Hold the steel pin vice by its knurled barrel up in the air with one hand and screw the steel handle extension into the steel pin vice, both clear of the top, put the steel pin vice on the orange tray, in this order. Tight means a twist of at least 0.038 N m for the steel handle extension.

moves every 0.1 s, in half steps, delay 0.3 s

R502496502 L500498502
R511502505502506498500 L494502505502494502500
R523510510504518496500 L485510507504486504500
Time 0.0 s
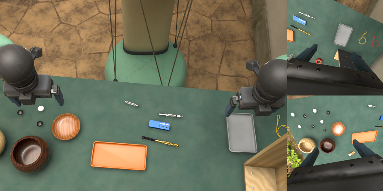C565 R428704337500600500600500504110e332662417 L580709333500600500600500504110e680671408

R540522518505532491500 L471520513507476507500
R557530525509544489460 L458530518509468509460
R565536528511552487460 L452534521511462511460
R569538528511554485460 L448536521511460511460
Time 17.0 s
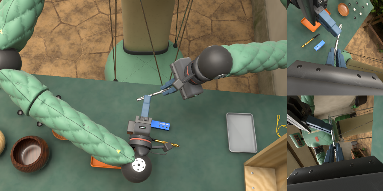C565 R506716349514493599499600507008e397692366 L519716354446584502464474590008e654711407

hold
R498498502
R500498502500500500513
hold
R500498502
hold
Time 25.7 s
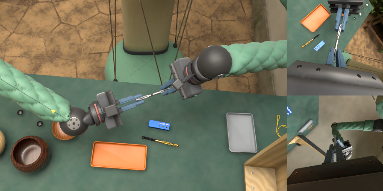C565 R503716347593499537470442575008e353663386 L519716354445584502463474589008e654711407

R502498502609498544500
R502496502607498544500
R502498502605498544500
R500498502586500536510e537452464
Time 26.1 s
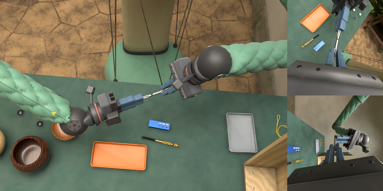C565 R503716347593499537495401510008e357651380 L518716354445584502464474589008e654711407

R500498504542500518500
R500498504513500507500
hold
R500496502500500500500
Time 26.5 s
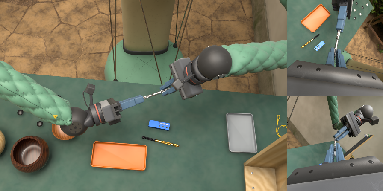C565 R503716347593499537522421442008e362639373 L519716353446584502463474589008e654711407

hold
hold
R502498502
hold
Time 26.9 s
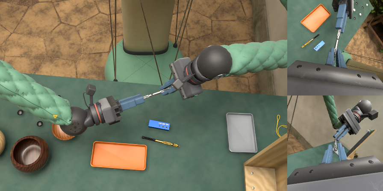C565 R502716347593499537524426438018e363637372 L519716354445584502463474589008e654711407

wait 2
R500498504456500482500e500526502
R500498504414500464500
R500498502396500458500
R500496502394502458500
R500496502391502456500
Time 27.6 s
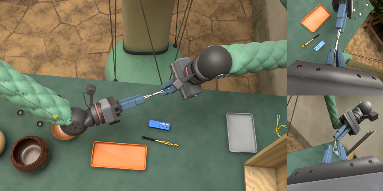C565 R503716347593499537520418447018e362639373 L519716354445584502464474590008e654711407

R500498502389502456500
R502498502391502456500
R502498502391500456500e494560523
R502498502391500456500
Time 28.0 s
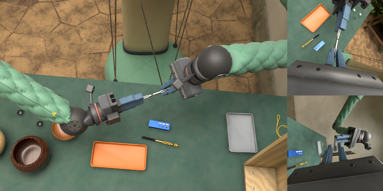C565 R503716348593499537491402519018e356651380 L519716354445584502463474589008e654711407

R502496502391502456500
R500498504391502456500
R500496502394502458500e502554522
R502498502394500458500
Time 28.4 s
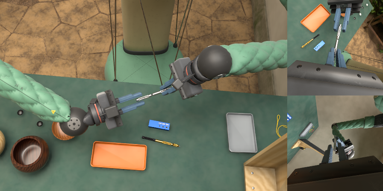C565 R503716347593499537467450581018e353663387 L519716354445584502463474590008e654711407

R502498502393500456500
R502498502393502456500
R502498502391502456500e508556523
R502496504393502456500
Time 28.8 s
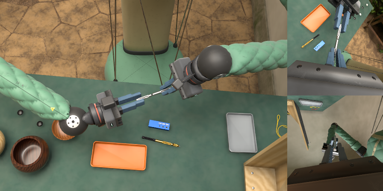C565 R502716347593500537465532588018e352674393 L519716354445584502463474590008e654711407

R502496504393500456500
R502498504394500458500
R502498502394502458500e516554523
R502498502391502456500
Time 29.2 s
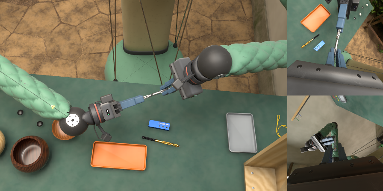C565 R503716347593499537486592537018e352686399 L519716354445584502463474589008e654711407

R502498502391500456500
R502498502393500456500e524558524
R502496502395500456500
R500496502393502456500
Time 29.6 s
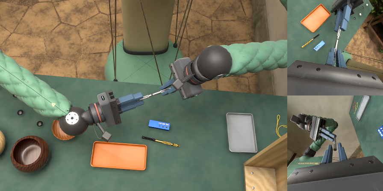C565 R503716347593500537515591461018e354696406 L519716354445584502463474589008e654711407

R502498502391502456500e531560527
R502498504391500456500
R502498502391500456500
R502498502393500456500e540558524
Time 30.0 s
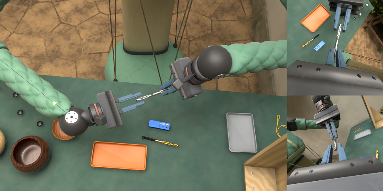C565 R502716347593499537535530411018e358708412 L519716354445584502464474589008e654711407

R502496502391500456500
R502496502394502458500
R502498504400502459500
R500498504433500472500
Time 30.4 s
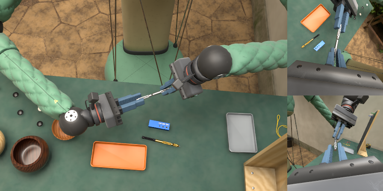C565 R503716347593499537531449420018e364720419 L519716354445584502464474589008e654711407

hold
hold
hold
R502498502500500500489
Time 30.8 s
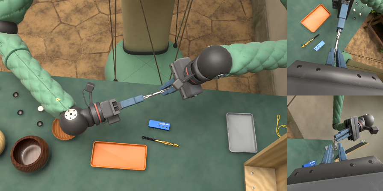C565 R503716348593499536511405469018e372730425 L519716354445584502463474589008e654711407

hold
hold
R502498502506500503500e501494486
R502498502544500518500e486476475
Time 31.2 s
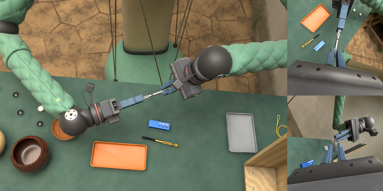C565 R503716347593499537510405471008e372730425 L519716354445584502463474589008e654711407

R502496502584498534497
R500496502602498543500
R500498502607498544500e468446461
R500498502607500544500
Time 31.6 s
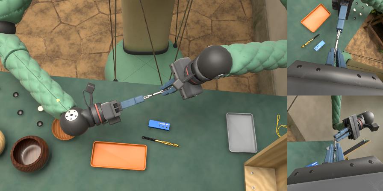C565 R503716347593499537518414452008e370728423 L519716354446584502463474589008e654711407

R500498502607500544500
R502498504607498544500
R502498504607498544500e480444460
R502498502605498544500
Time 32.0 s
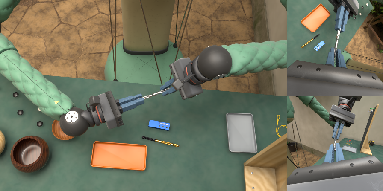C565 R503716347593499537536479409007e362717417 L519716354446584502464474590008e654711407

R500498502605498544500
R500498504609498546500
R502496504607500546500e490446463
R502496502609498546500
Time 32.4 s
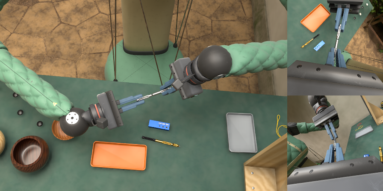C565 R503716347593498537531558425007e357705410 L519716354446584502464474590008e654711407

R502496502607498544500
R500498504607498544500e498448462
R500498504607498546500
R502498502607498546500
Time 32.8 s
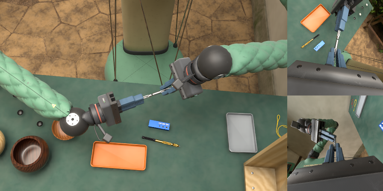C565 R503716347593498537506599490007e354694404 L519716354445584502464474590008e654711407

R502498502607498544500
R502496502609498544500e506448461
R502496504607498544500
R502496502607498544500
